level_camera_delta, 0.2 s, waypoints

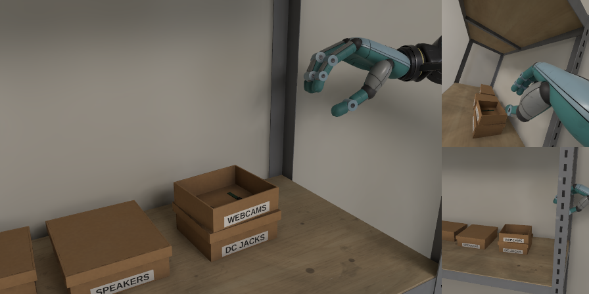R 184 183 745, -70 62 -35, -67 -74 5, 37, tips 18 28 148, 25 83 149, 5 83 149, -15 83 145, -33 86 130. Camera 1569, 0 35 94, 100 1 0

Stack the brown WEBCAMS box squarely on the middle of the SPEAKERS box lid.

R492491503521501506499t500500500i500500500m500500500r500500500l500500500
